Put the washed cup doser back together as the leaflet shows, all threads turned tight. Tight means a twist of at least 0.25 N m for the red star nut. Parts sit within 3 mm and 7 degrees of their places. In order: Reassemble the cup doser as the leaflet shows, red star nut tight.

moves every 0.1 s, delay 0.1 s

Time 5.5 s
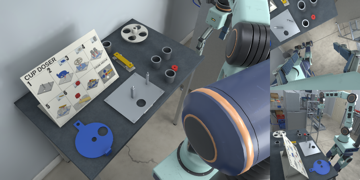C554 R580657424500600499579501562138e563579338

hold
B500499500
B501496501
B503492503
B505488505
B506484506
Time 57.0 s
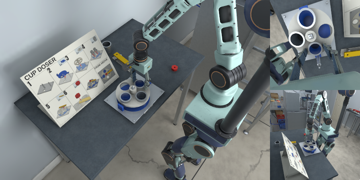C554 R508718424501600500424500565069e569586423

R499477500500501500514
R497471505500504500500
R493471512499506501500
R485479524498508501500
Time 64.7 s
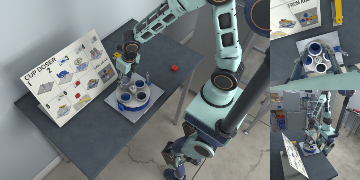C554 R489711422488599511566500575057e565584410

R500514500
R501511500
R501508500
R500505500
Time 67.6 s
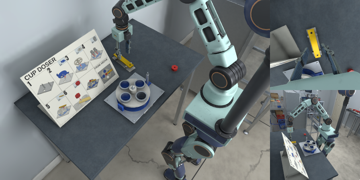C554 R485720478500600500573500569054e553604443

hold
hold
hold
hold
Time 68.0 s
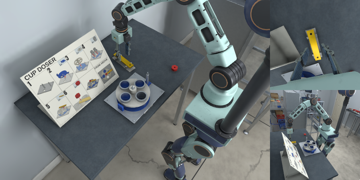C554 R485722478500600500573500569054e551606444

R500507500
R499514499
R499516499
R500513500
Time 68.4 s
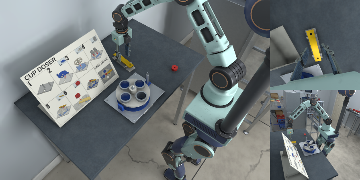C554 R485725478500600500573500568054e550607445

R500511500
R500511499500501500460
R500508499500501500460
R500504500500500500460
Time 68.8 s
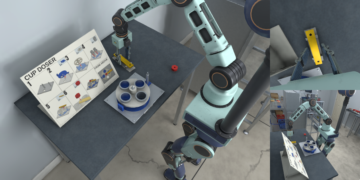C554 R485731478501600500573500568053e548609446

R500501500500500500460
R499500500500500500468
hold
hold
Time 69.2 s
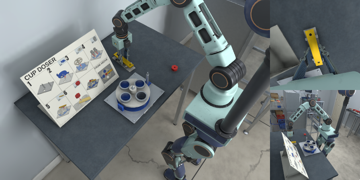C554 R485732478501600500573500568029e548610446

R500500500
hold
hold
R500489500
R501477499500501500500
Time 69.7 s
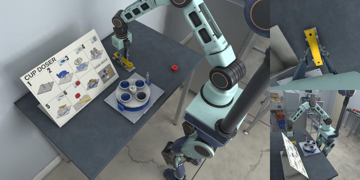C554 R485732478501600500573500568028e548610446

R502467496500507500500
R504465492500513500500
R507471485500516500500
R509479479500518500500
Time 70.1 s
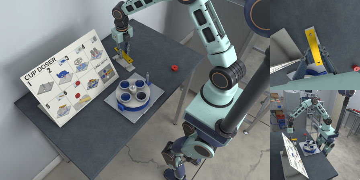C554 R486718476500600500582500558028e552603441

R511485476499519500500e512483483
R512487474499519500500
R512489473500519500500
R512489472500518500500
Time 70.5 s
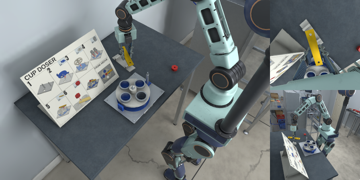C554 R491711465500600500595500532028e557595432

R513490472499518499500
R513490473499519499500
R512491472499519500500
R513491471500518500500
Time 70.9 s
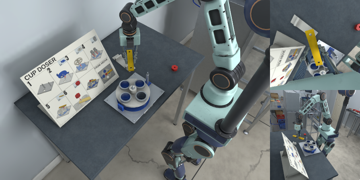C554 R496707452500600500600500504028e562589422

R513492472500518500500
R512493472499518500500
R512494472499519499500
R512494473500519499500
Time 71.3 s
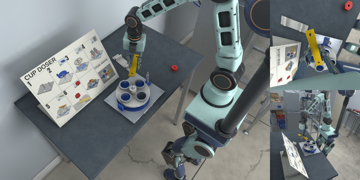C554 R501704440500600500597500476028e568584413

R512495474500518500500
R512497475499518500500
R510502478499518500500
R508509482499517499500
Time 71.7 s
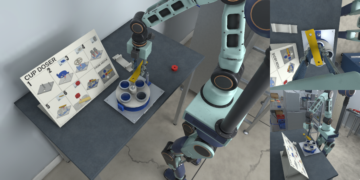C554 R507702429500600500586500450028e574581406

R505514489499514499500
R502515495500510500500
R500509498
R500503500
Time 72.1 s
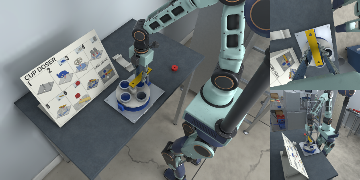C554 R508708424501600500576499435028e573581405

hold
hold
R500502500
R500505500
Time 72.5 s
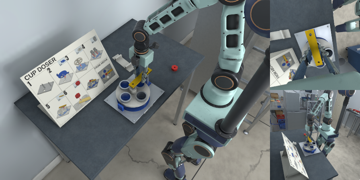C554 R508708425501600500576500435028e573581405

R500507500
R499507500
R500504500
hold
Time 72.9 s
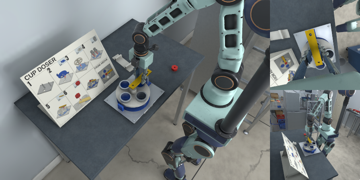C554 R508711425501600500576500435028e571582406

R500499500500501500500
hold
R500500500
R500501500
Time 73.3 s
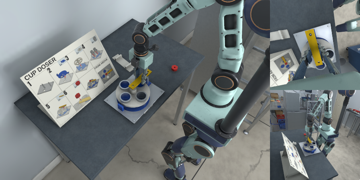C554 R508711425501600500575500434028e571582406

R500504500
R500507500
R500507500
R500505500500500500516
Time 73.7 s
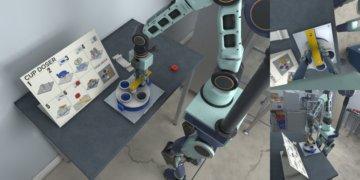C554 R508713425501600500575499434028e570582407

R500501500
R500498500
hold
hold
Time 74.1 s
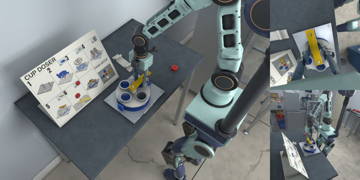C554 R508713425501600500575500434045e569582407

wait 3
R500490500
R500479500
R501471503500498500500
R502469507500495500517
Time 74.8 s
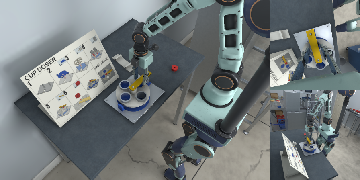C554 R508709425501600500575500434045e572581406

R505476516499493500500
R509486525499492500500
R516497535499491500500
R523503540500490500500
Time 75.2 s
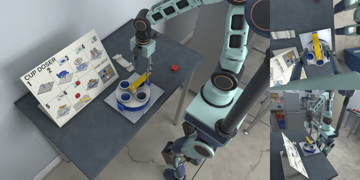C554 R511699431500600499581499442062e578580404

R530509539500490500500
R534513534500490500500
R538517529500490500500
R540519525501490500500
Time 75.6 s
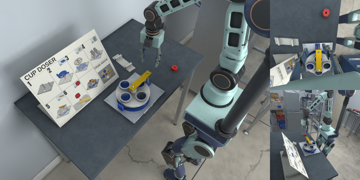C554 R523702448500600498589499455062e580580407

R542519521501490500500
R544518519501491499500
R544518518502491499500
R543519517502491499500
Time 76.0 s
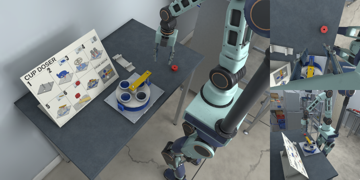C554 R541710457500600498595500468062e583580409

R538521515501491499500
R530523512501492499500
R518523507501494499500
R508520503501496500500
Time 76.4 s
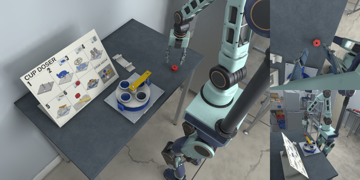C554 R558720464500600500598500481062e583581415

R502512501
hold
hold
R500500500
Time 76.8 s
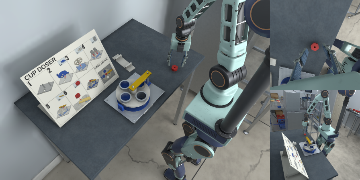C554 R560725464500600500599500485062e581582419

R500501500
R500507500499506499500
R499513499499512499500
R498518500500509500500
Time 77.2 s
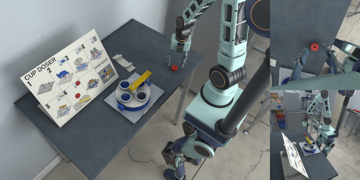C554 R560726464500600500598500481062e580583421

R499519499500503500460
R501513500500500500460
R500506500500500500460
R500502499500500500460
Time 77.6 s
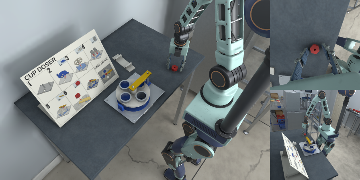C554 R560734464501600499596499473053e576585427

R500500500500500500460
R500500500
hold
hold
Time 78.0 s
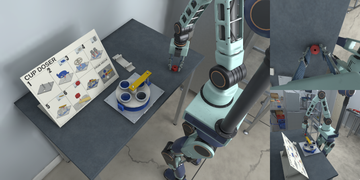C554 R560734464501600499596499473037e576586427

hold
R499489500500498500500
R498477498500495501500
R493469491498491501500
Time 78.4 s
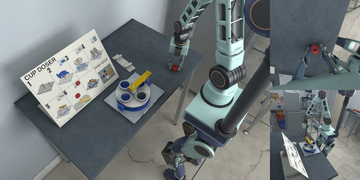C554 R559731464501600500597499475036e577585426

R487467483496486500500
R479471475494484500500
R474476469492483500500
R473480466491483500500
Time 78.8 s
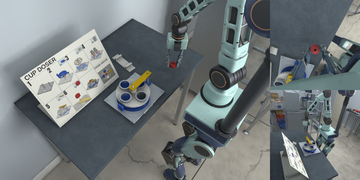C554 R552717455501600493600499496036e583580414

R473482465491483500500
R471482465492483499500
R470482464492482499500
R468483464495482499500
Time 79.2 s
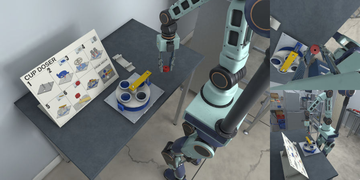C554 R540709440505598483598499522036e583579409

R466484466498482500500
R465486469501481501500
R464489473503482502500
R463491477504483504500
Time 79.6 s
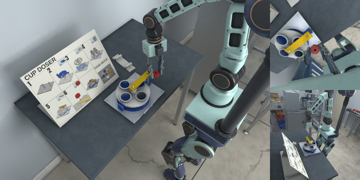C554 R525702426511598484587498549036e580579406

R462492481506483505500
R463493483506483506500
R464495484506484506500
R468500486505484506500
